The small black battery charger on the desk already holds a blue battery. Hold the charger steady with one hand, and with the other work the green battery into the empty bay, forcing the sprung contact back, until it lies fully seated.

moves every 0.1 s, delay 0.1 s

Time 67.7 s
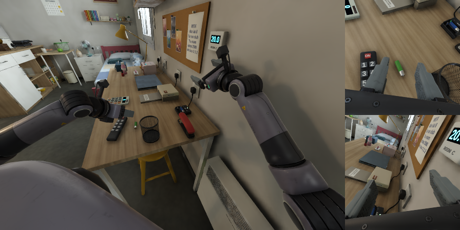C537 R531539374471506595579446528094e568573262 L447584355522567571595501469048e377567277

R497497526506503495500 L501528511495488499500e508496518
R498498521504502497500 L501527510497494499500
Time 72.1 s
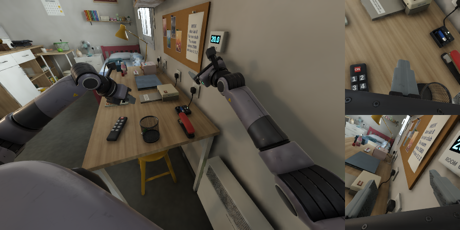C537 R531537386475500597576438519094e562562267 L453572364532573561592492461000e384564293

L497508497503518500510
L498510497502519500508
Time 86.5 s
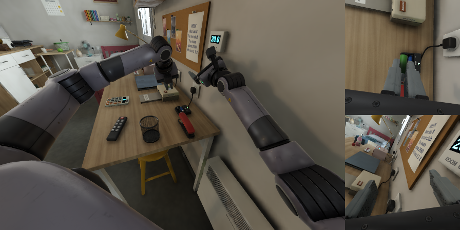C537 R531537386475500597576438519094e562562267 L494564387509585551596478520012e428536323

L501470503496491495500e510465495
L498470504497491496500e509467493
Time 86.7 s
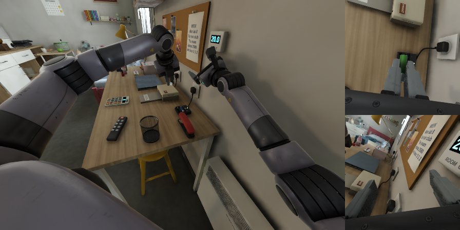C537 R531537386475500597576438519094e562562267 L494558388508587549593475528012e431528323

L496471504498491497500e510471493
L496474503498492497500e509477493
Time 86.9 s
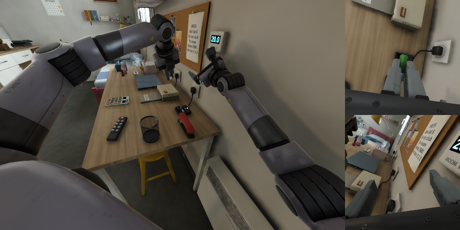C537 R531537386475500597576438519094e562562267 L493550389507588548589473536012e434518321

L496479503498493498500e508482493
L496485502499495498500e506486496
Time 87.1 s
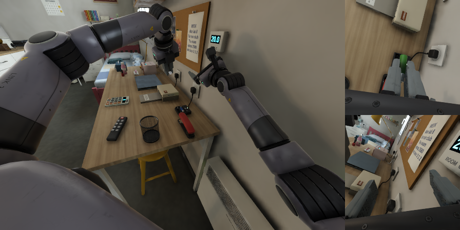C537 R531537386475500597576438519094e562562267 L493546390507588547587472540012e435516320

L498493501
hold
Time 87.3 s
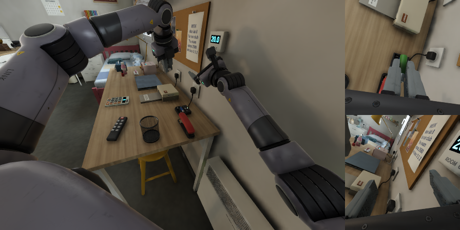C537 R531537386475500597576438519094e562562267 L492543390506588547586471543012e436512318

L500500500
hold
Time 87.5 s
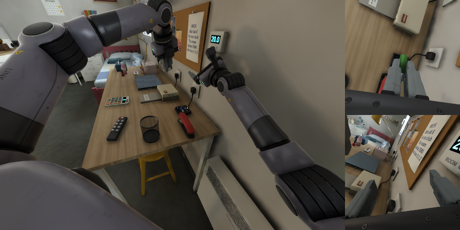C537 R531537386475500597576438519094e562562267 L492543390506588547586471543012e436512318

hold
R500501500 L500501500
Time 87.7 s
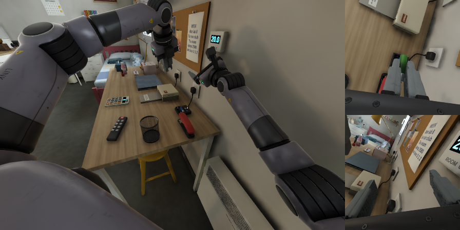C537 R531537386475500597576438519094e562562267 L492543390506588547586471543012e436512318

R500504500e499505500 L500504500e501504500
R500510500e499510500 L500510500e502510500
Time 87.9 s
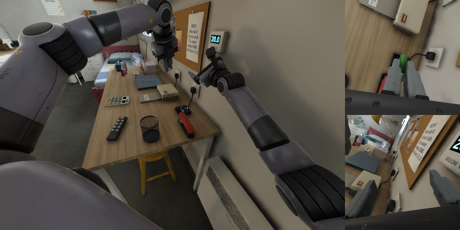C537 R531538386475500597576438519094e562562267 L492543390506588547586471543012e436512318

R500516500e500516500 L500515500e501516500
R500520500e500520500 L500520500e501520500
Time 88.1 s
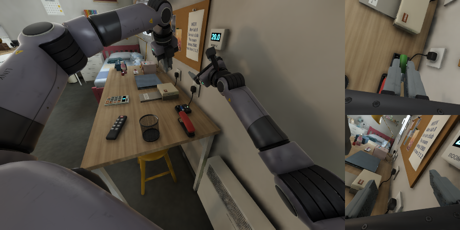C537 R531538386475500597576438520094e562563267 L492543390506588547586471543012e436512318

R500524500e500524500 L500525500e500524501
R500528500e499526499 L500529500e499526501
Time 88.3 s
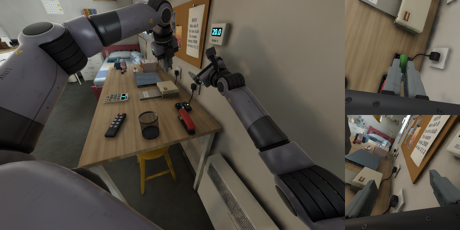C537 R531538386475500597576438519094e562561267 L492543390506588547586471543012e436511318

R500527500e500525499 L500527500e499524501
R500523500e500523500 L500524500e500523500
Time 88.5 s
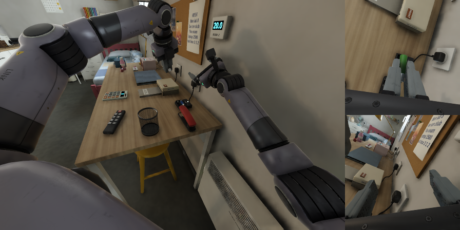C537 R531539386475500597576438520094e562562267 L492544390506588547586471543012e436512319

R500523500e500522500 L500522500e501523500
R500523500e500523500 L500522500e501523500
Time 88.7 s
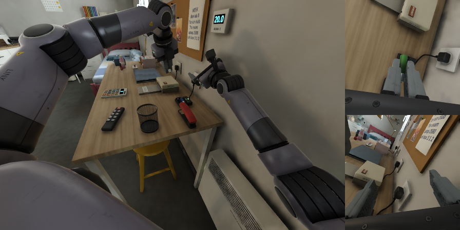C537 R531539386475500597576438519094e562562267 L492544390506588547586471543012e436512319

R500523500e500522500 L500522500e501522500
R500522500e500522500 L500522500e501522500
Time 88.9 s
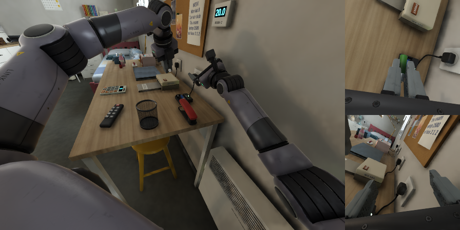C537 R531539386475500597576438519094e562563267 L492544390506588547586471543012e436513319

R500521500e500522500 L500521500e501522500
R500522500e500522500 L500523500e501523500
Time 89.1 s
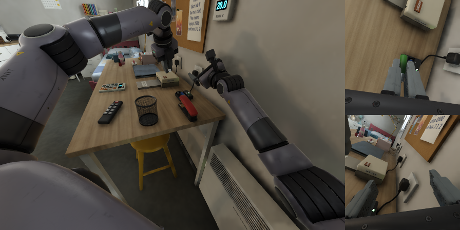C537 R531539386475500597576438519094e562563267 L492544390506588547586471543012e436513319

R500523500e500523500 L500523500e500523500
R500523500e500523500 L500524500e500523500
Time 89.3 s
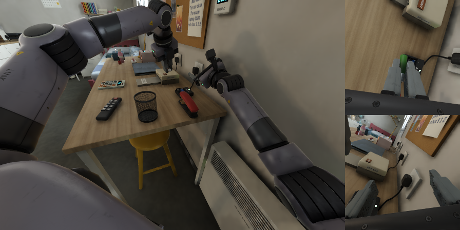C537 R530539386475500597576438520094e562562267 L492544390506588547586471543012e436512319

R500523500e500523500 L500523500e500523500
R500523500e500523500 L500523500e500523500
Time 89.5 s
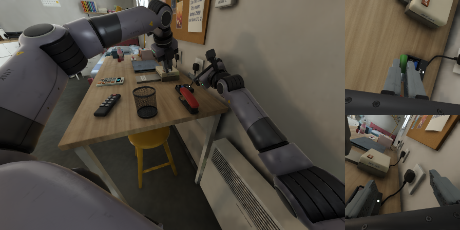C537 R531539386475500597576438519094e562562267 L492544390506588547586471543012e436512319

R500523500e500523500 L500522500e501523500
R500520500e500521500 L500519500e502522500
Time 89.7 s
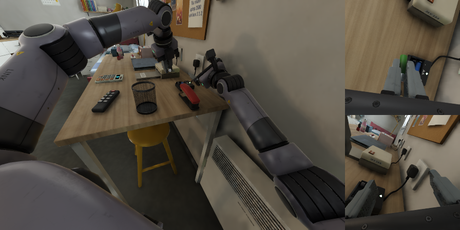C537 R531539386475500597576438519094e562562267 L492544390506588547586471543012e436512319

R500514500e500517501 L500514500e503518499
R500508500 L500509500e502511500
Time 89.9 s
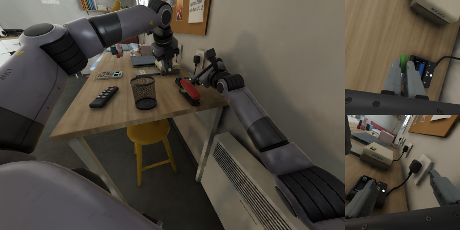C537 R531538386475500597576438519094e562562267 L492543390506588547586471543012e436512319

hold
L500500499
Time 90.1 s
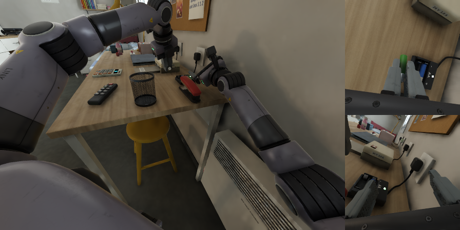C537 R531537386475500597576438519094e562562267 L492542390506588547586471543012e436512318

hold
hold
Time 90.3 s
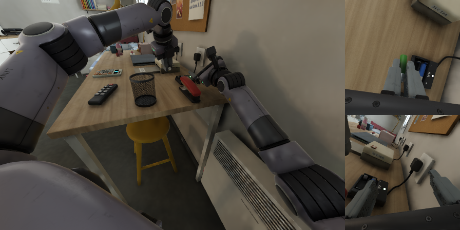C537 R531537386475500597576438519094e562562267 L492543390506588547586471543012e436512318

hold
hold
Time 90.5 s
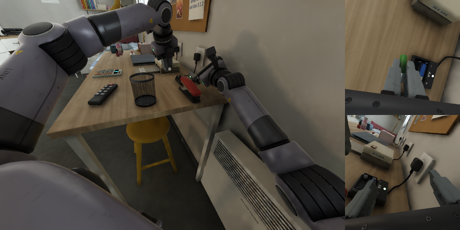C537 R531537386475500597576438519094e562562267 L492543390506588547586471543012e436512318

Re506497500
R500501500e511494500
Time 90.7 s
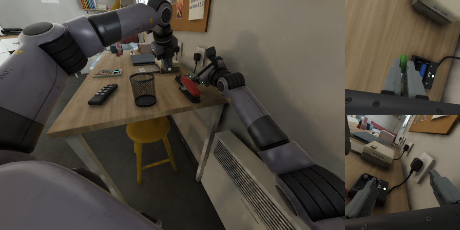C537 R531537386475500597576438519094e563562267 L492543390506588547586471543012e436513318

R500501500e511492501
Re511491500
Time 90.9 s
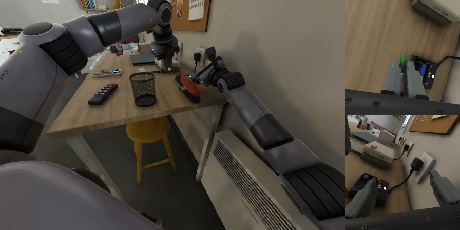C537 R531537386475500597576438519094e564561267 L492543390506588547586471543012e436512318

R500501503 L502501500
R501502508 L505502500
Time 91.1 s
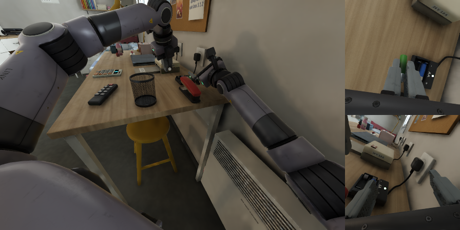C537 R531538386476500597576438519094e567558268 L492543390506588547586471543012e436513319

R500505511 L508503500
R502505512 L510503500
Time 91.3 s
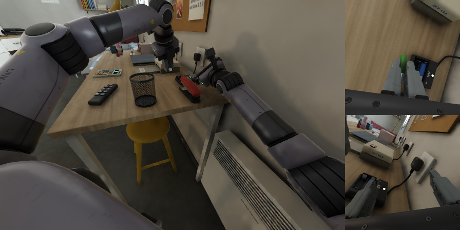C537 R531538388475500597576438519094e566557268 L493543390506588547586471543012e437513319

R502507511 L510504500
R501508509 L510504500
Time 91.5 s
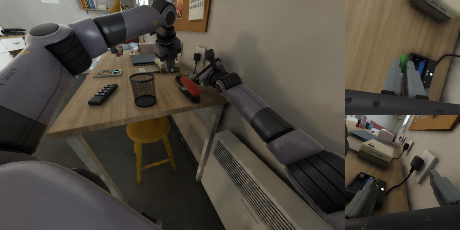C537 R531539390475500597576438519094e564554269 L496544390506588547586471543012e438513319

R501508506 L510504500500499501500
R500507504 L510505500
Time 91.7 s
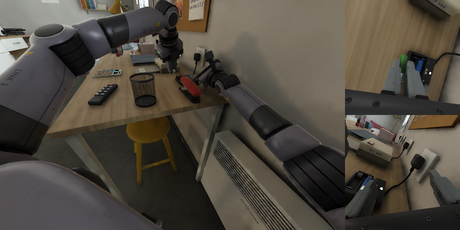C537 R531541392475500597576438519094e562552269 L498545390506588547586471543012e440513319

R500506502 L509505500
R500506501 L507505500
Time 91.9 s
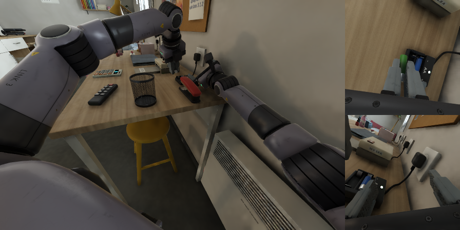C537 R531542393475500597576438519094e561551270 L500546390505588547586472543012e443513319

R500506500 L506504500
R500508500 L505503500
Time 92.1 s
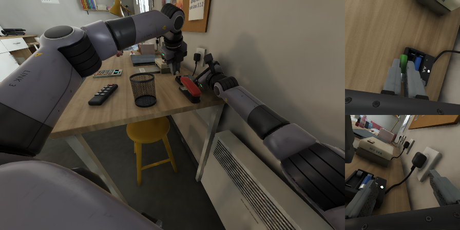C537 R531543393475499597577438519093e561551270 L501547390505588547585472544012e444514319

L503502500499500500500
hold
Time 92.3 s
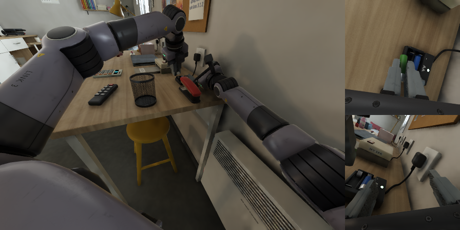C537 R531543393475498597577439519093e561551270 L502547390505588547586472544012e445514319

hold
hold
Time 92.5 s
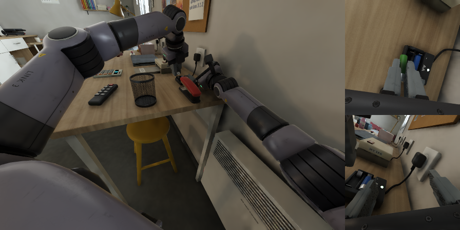C537 R531543393475498597577439518093e561551270 L502547390505588546586472544012e446514319

hold
L500501501
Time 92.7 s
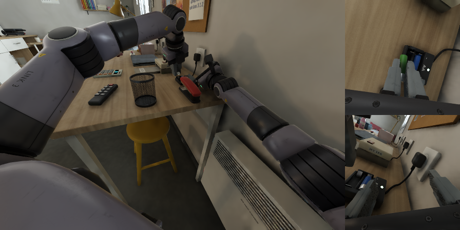C537 R531543393475498597577439518093e561551270 L502547390505588546586472544012e446514319

hold
L500501501
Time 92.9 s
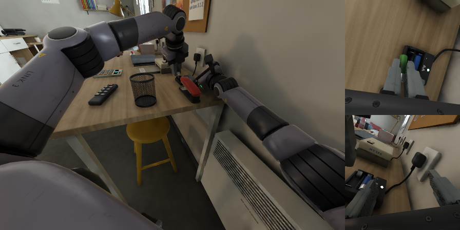C537 R531543393475498597577439518093e561551270 L502548390505588547585472544012e446514319

hold
hold
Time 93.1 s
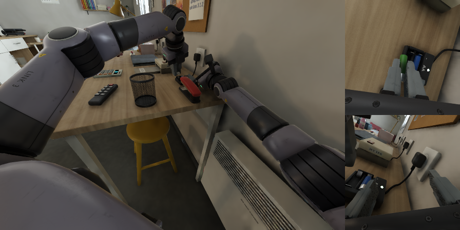C537 R531543393475498597577439518093e561551270 L502548390505588547585472544012e446514319

L506502505499501499500
L511504510
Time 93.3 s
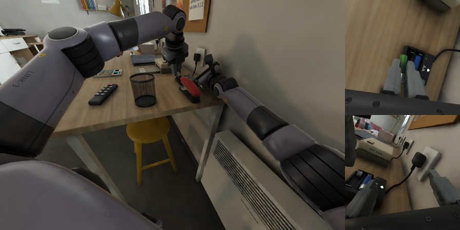C537 R531543393475498597577439518093e561551270 L502548391505588546585472544012e446514319

L512509510499501499500
L509512508499501499500
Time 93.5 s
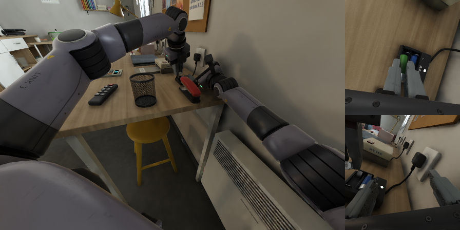C537 R531543393475498597577439518093e561551270 L505549393506589545586472543012e449515320

L505513506
L503512503
